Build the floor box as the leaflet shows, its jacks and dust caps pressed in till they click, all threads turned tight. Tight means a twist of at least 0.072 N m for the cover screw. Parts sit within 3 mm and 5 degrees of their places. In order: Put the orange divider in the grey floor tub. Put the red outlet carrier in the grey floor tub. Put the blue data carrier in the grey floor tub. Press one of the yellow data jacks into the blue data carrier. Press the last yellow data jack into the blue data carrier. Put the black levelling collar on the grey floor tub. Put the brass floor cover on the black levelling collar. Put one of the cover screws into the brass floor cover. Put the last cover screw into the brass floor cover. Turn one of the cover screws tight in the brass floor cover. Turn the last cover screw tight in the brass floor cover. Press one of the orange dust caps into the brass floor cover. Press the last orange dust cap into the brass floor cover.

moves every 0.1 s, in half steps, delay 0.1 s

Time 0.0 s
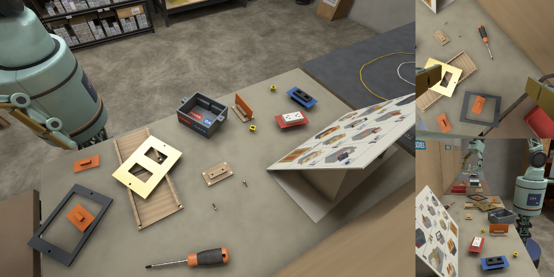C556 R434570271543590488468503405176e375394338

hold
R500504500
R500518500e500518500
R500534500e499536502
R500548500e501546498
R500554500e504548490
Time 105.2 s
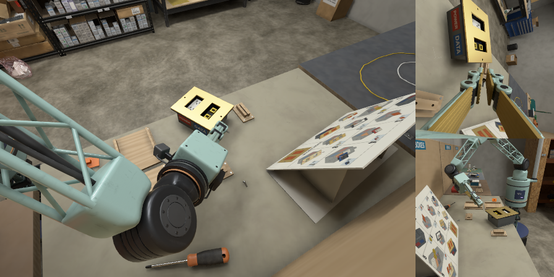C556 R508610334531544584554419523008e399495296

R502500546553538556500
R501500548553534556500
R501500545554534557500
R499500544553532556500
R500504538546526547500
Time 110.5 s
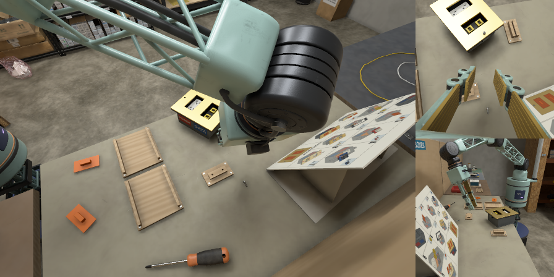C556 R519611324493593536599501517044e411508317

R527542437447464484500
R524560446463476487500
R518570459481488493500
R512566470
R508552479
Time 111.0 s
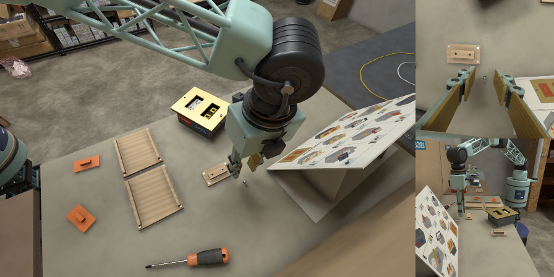C556 R525625309497600504592501539044e414511326

R504526490
R502510497
hold
hold
hold
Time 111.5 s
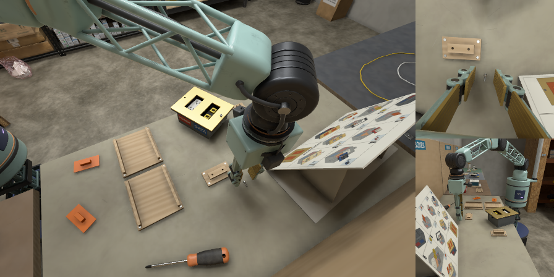C556 R526630307498600503592501539044e415515325

R499500502
hold
R499500502
hold
hold
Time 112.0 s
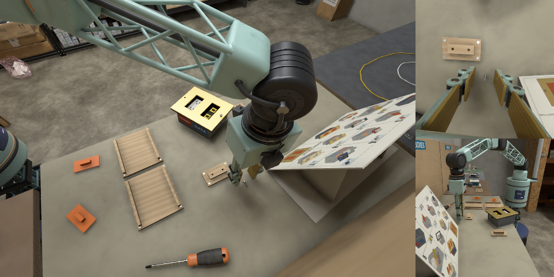C556 R526630308498600503592501539044e415515325

R500500500498500499477
R499502502
R500504504501498498500
R501508506501496498500
R500510507500494500500
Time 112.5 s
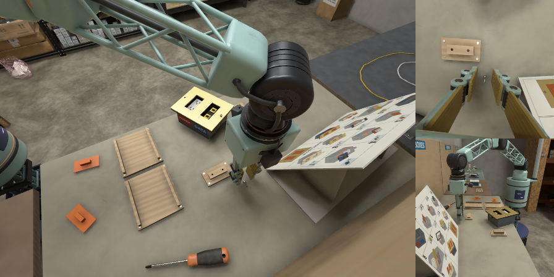C556 R526631308499600503592500540027e415513325

R500510504
R499510502
R500508500
R502508501
R500510500
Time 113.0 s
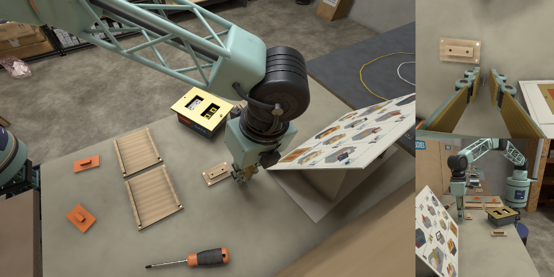C556 R526633309499600503591500542021e415515326

R500510500
R500510500
R500510500
R500500500
hold
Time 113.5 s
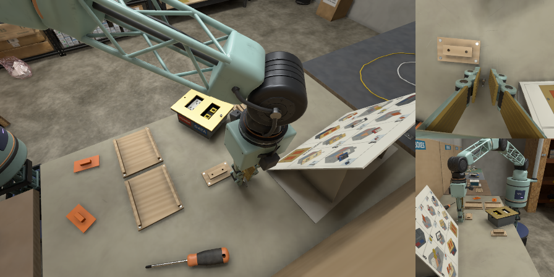C556 R526635309499600503591500542021e416516326

hold
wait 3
R500500500500500500479
hold
hold
hold
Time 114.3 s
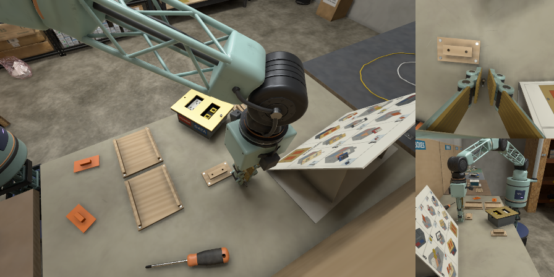C556 R526635309499600503591500542009e416516326

hold
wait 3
R500486500
R500466500
R497434501
R496412502502502501500
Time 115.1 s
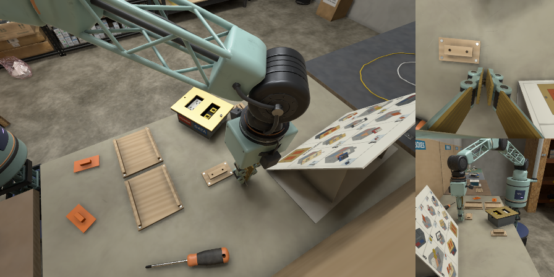C556 R526632309499600503591500542008e415514326

R484400518511506505500
R470406540524514510500
R448432569542524516500
R433462590556530520500
R425486599566534519500
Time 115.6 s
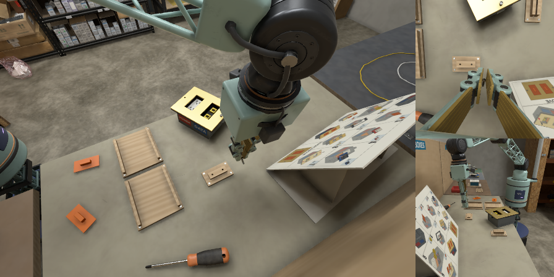C556 R520609317496598517595499532008e410500324

R425492599569534514500
R427498596569534510500
R432498592567532506500
R434498588563532501500
R434498588561530500500
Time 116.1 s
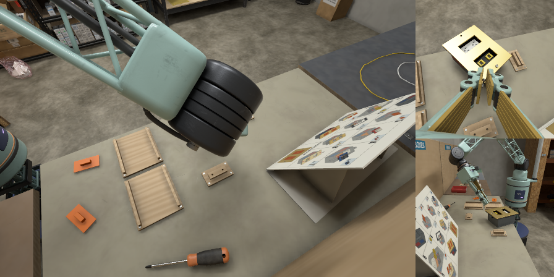C556 R501607344501574567600498500008e400486314

R435500587559530496500
R439502584556528492500
R441502577551524489500
R448504569547522489500
R458516556536516491500
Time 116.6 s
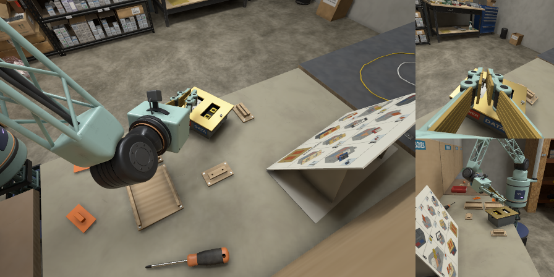C556 R484606366529533590596498471008e396481310

R466526545526510492500
R479534527515502495500
R493532512
R499520502
hold
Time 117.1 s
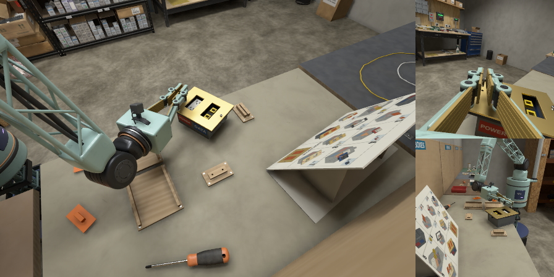C556 R477612376538512591592499461008e403492311

hold
R500502500
R500502500498502499500
R502504501
R500506500498502499500
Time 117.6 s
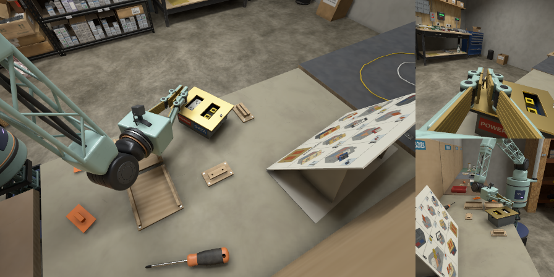C556 R477613376538513591592499461008e403493311

R500510500
R500510500
R500510500
R499510502
R500510500
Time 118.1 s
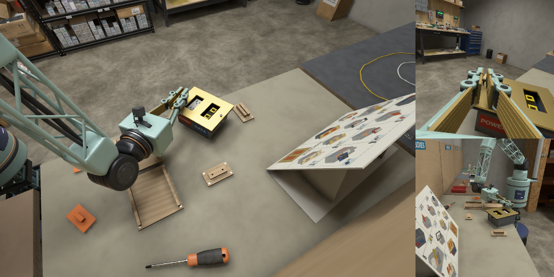C556 R477616376539513591592498461008e404494311

R500512500
R500510500
R500500500
hold
hold
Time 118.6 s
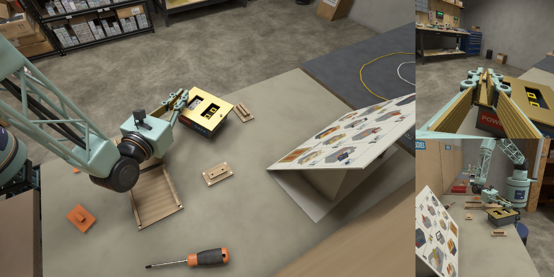C556 R477618376539513591592498461008e405496311

hold
hold
hold
R500500500500500500510
R501500498500500500509
hold
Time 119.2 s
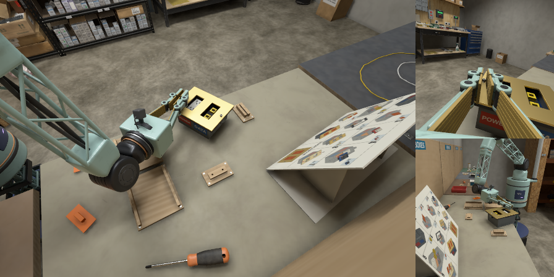C556 R477618376539513591592498461013e404495311

hold
hold
R499490502
R499476502
R503462499493494489500
R508458495483486473500
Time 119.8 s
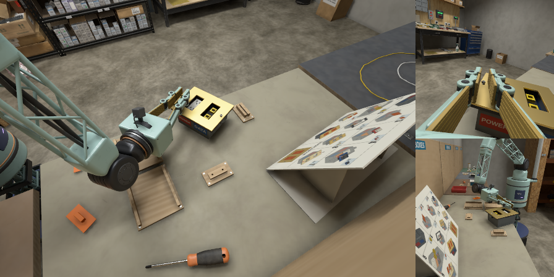C556 R477615376539513591592498461017e403493311

R514466492473476455500
R518480490465468439500
R522494488463464430500
R521498489463462430507
R521502489463462430500
